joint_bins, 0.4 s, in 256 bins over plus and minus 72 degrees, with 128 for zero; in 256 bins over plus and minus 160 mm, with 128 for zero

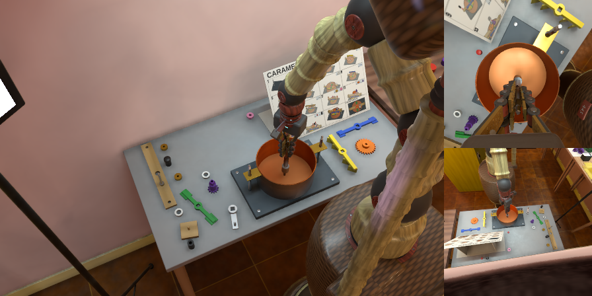R joints 5 2 41 113 -1 24 67, 432 -34 966, 0 -1 -100, -95 -32 0, 9. Torso joints 313. Camera -149 565 2067, 52 -31 -79, -59 -81 -7

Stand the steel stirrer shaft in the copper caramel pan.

128 130 129 127 128 126 128 11 128
